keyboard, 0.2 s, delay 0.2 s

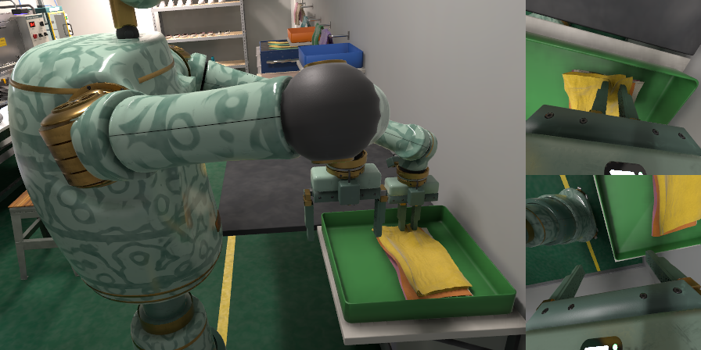R 117 413 635, 0 100 0, 100 0 1, 110. L 312 551 857, 0 100 0, 100 0 1, 18. Base. Camera 583, -3 42 91, 100 7 0

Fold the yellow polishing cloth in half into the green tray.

L> r15 z2
